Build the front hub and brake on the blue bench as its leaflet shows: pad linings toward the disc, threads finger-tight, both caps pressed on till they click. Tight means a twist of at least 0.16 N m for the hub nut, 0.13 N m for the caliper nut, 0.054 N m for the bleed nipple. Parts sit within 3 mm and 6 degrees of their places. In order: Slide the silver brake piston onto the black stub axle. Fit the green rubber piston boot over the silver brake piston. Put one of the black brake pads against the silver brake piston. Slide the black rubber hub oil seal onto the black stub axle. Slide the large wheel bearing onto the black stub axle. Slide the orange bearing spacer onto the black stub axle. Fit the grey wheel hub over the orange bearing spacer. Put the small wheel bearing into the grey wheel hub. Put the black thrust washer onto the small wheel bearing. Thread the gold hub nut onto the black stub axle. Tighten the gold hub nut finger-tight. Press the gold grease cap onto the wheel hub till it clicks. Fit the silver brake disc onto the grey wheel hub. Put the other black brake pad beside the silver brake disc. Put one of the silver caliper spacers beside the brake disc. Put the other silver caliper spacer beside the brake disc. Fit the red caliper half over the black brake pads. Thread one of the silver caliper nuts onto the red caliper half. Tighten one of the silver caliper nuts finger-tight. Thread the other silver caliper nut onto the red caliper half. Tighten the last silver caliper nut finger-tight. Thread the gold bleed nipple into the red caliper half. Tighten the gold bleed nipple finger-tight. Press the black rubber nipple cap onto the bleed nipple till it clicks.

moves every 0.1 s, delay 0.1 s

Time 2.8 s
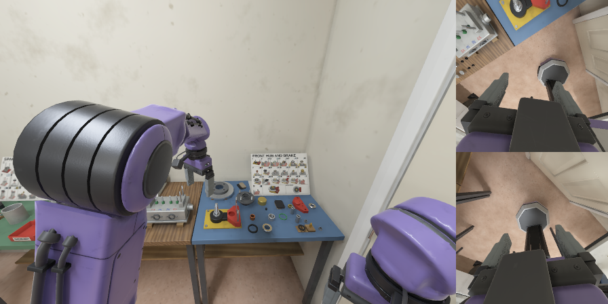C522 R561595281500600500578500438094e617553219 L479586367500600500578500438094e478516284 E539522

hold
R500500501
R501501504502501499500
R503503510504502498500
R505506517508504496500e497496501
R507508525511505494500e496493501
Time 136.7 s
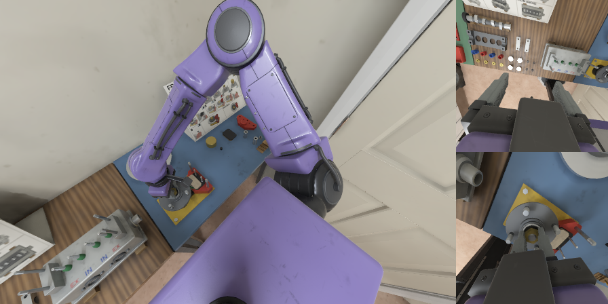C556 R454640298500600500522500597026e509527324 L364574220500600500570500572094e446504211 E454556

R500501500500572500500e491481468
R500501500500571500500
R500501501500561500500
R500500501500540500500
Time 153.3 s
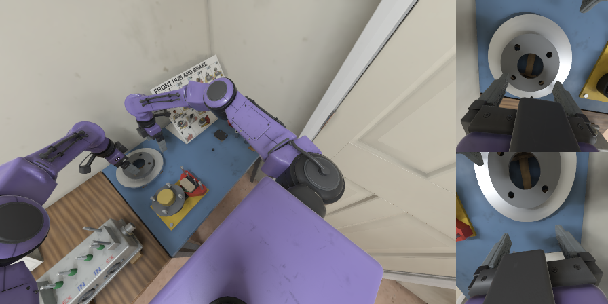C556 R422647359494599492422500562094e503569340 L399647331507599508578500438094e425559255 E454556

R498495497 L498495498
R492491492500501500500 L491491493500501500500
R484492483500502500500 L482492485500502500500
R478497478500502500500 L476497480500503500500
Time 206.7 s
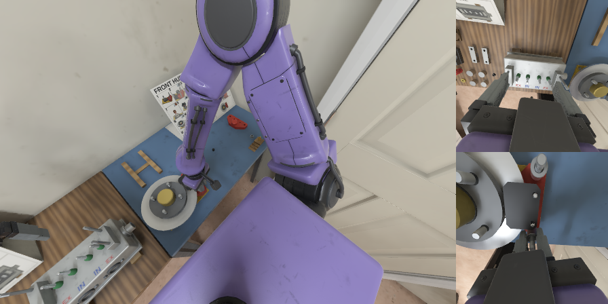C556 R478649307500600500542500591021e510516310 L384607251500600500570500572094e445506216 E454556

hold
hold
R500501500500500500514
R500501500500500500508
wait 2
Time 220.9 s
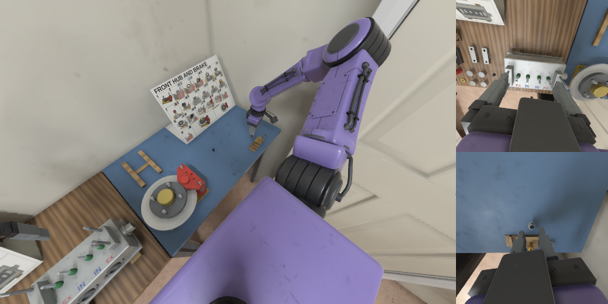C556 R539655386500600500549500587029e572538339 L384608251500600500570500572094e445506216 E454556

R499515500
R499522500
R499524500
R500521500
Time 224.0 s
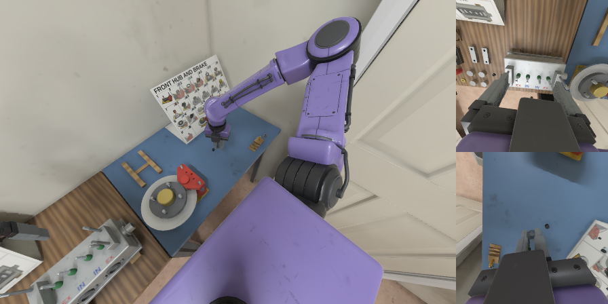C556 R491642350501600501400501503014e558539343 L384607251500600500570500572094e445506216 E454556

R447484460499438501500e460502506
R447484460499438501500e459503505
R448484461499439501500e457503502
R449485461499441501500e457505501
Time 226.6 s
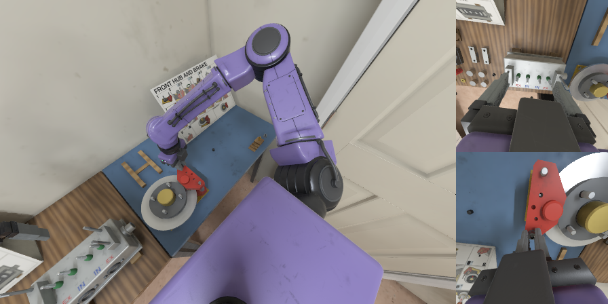C556 R458639325500600500465500406014e528542345 L384607251500600500570500572094e445506216 E454556

hold
hold
R500501500500522500500
R500501500500544500500
R500501500500563500500e490480486
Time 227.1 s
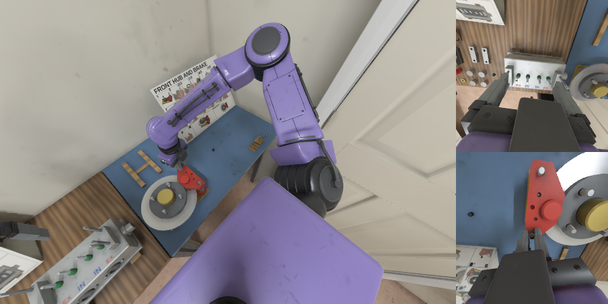C556 R458639325500600500449500414014e527540343 L384607251500600500570500572094e445506216 E454556

R500501500500569500500
R500501500500571499500
R500501500500571499500e485477479
R500501500500571499500
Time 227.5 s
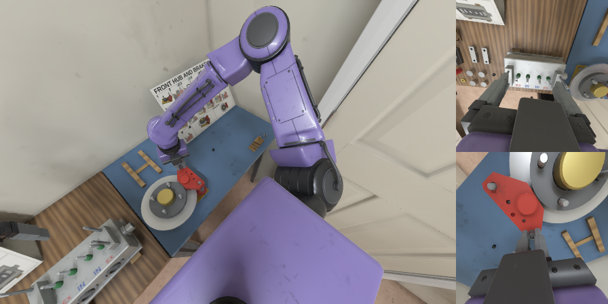C556 R457639325500600500403500477014e523533337 L384607251500600500570500572094e445506216 E454556

R500501500500571499500
R500501500500570499500
R500501500500570499500
R501501500500570499500e482482471
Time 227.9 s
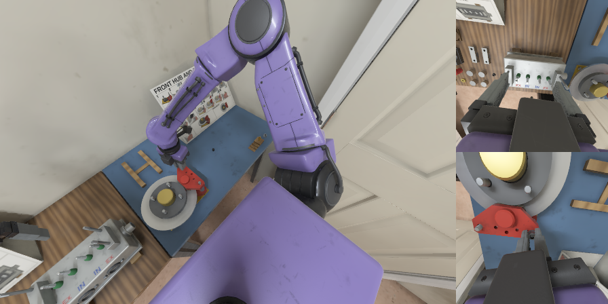C556 R457639325500600500416500554014e518525329 L384607251500600500570500572094e445506216 E454556

R501501500500571499500
R501501500500571500500
R501501500500571500500
R501501500500570499500
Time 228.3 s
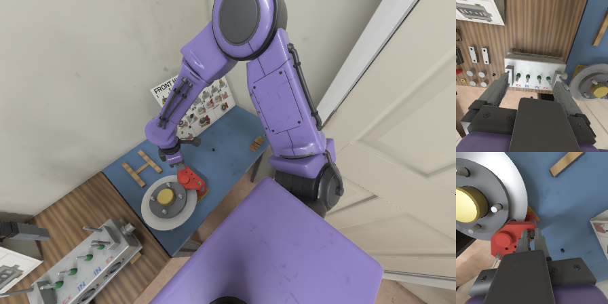C556 R458639325499600500481500598014e512520318 L384607251500600500570500572094e445506216 E454556

R501501500500570499500
R501501500500570499500
R501501500500570499500
R501501500500570499500
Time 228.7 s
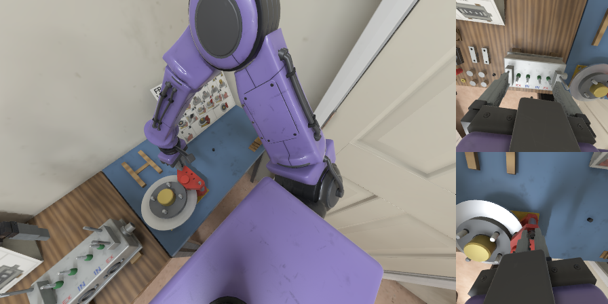C556 R458639325500600500557500582014e506517308 L384607251500600500570500572094e445506216 E454556

R501501500500570500500
R500501500500570500500e486501475
R500501500500570500500e490501483
R500501500500570500500e494501491
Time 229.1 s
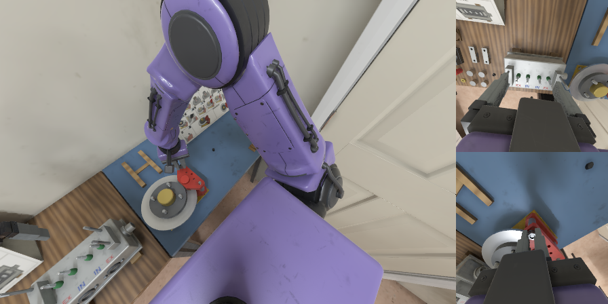C556 R458639325500600500599500516014e502517299 L384607251500600500570500572094e445506216 E454556

R500501500500570500500e498501497
R500501500500571500500e499501500
R500501500499567500500e499501499
R500501500499548500500
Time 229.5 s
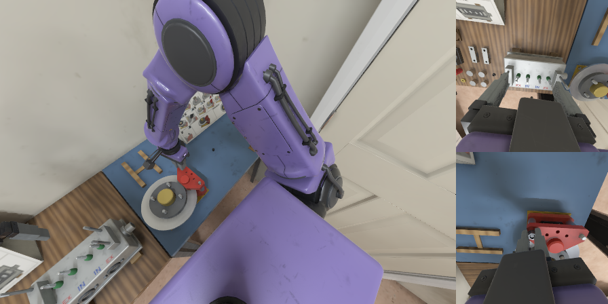C556 R458639325500600500580500440014e501517298 L384608251500600500570500572094e445506216 E454556

R500501500500526500500e499501500
hold
R500501500500502500500
hold
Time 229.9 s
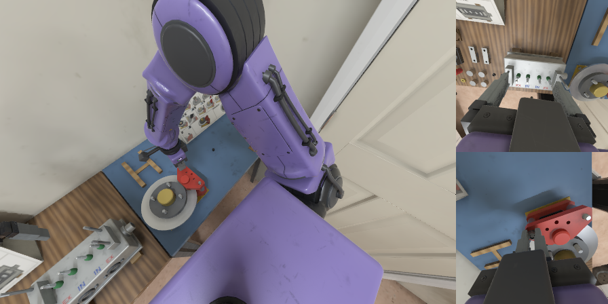C556 R458639325500600500564500423014e501517298 L384607251500600500570500572094e445506216 E454556

hold
R500501500500500500515
R500501500500500500512
hold
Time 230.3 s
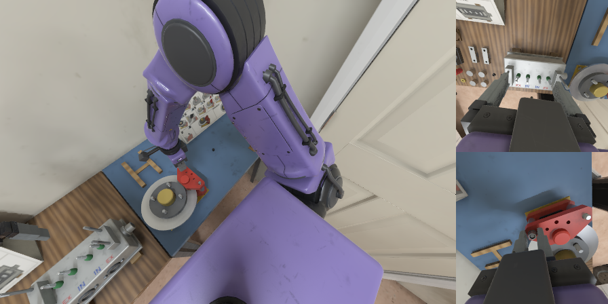C556 R458639325500600500564500423027e501517298 L384607251500600500570500572094e445506216 E454556

hold
R500500500500487500500
R500500500500466500500
R500500500500446500500
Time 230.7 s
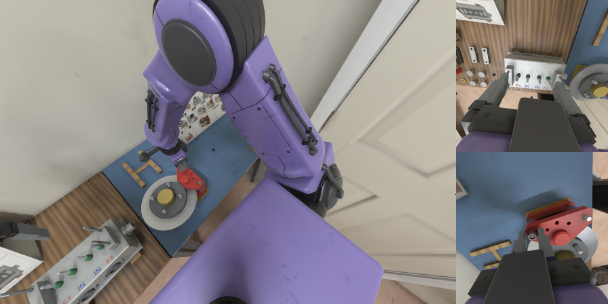C556 R458639325500600500573500431026e502517300 L384607251500600500570500572094e445506216 E454556

R500500500500434500500
R500500500500431500500
R500500500500430500500
R500499500500430500500
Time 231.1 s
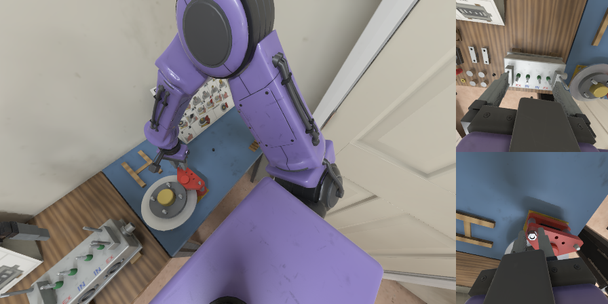C556 R458639325500600500600500501026e506518308 L384607251500600500570500572094e445506216 E454556

R500499500500430500500e518507533
R500499500500430500500
R500500500500430500500
R500500500500430500500
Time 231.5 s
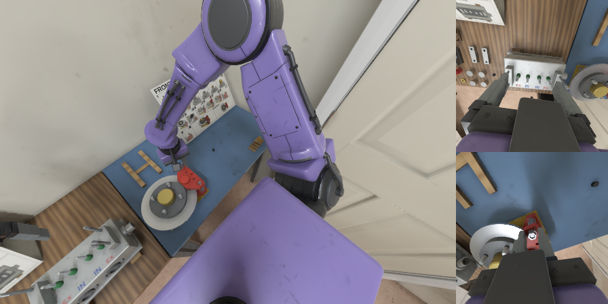C556 R458639325500600500569500573026e512520319 L384608251500600500570500572094e445506216 E454556

R500500500500430500500e519516532
R500500500500430500500
R500500500500430501500
R500500500500430501500e518522529
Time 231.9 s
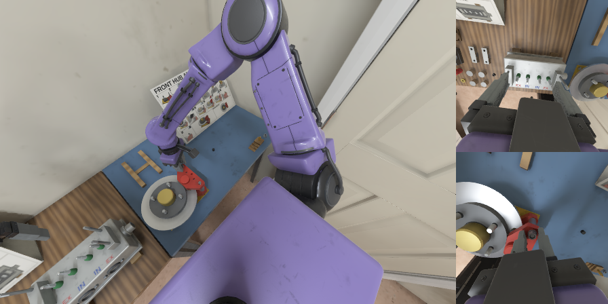C556 R458639325500600500495500600026e518526329 L384607251500600500570500572094e445506216 E454556

R500500500500430500500
R500500500501430500500
R500500500501429500500e515524523
R500500500500429501500
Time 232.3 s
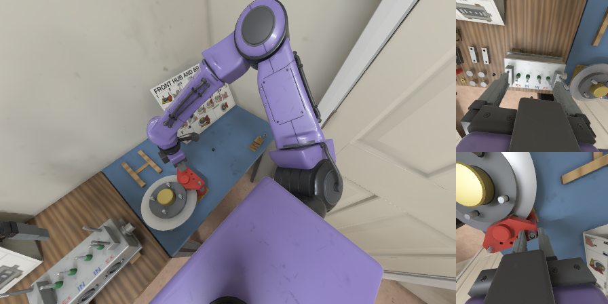C556 R458639325500600500425500566026e523533337 L384607251500600500570500572094e445506216 E454556

R500500500500430500500
R500499500500430500500e512524518
R500500500500430500500
R500500500500430500500
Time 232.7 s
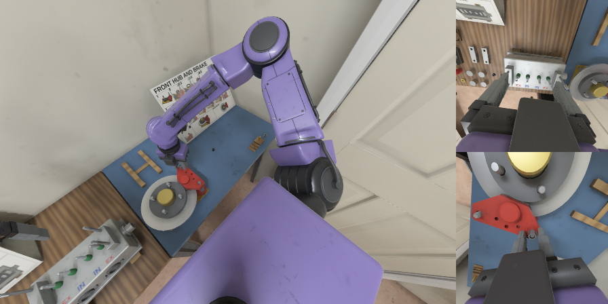C556 R458639325500600500400500491026e527541344 L384607251500600500570500572094e445506216 E454556

R500500500500430501500e510523512
R500500500500430501500
R501500500500429501500
R501500500500441500500e506518508
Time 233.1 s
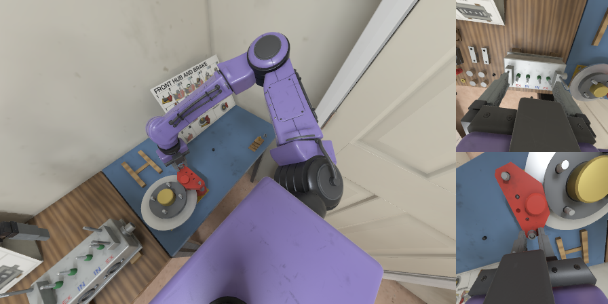C556 R458639325500600500437500422026e531548347 L384607251500600500570500572094e445506216 E454556

R500500500500463500500
R500500500500484500500
hold
R500499499500499500482
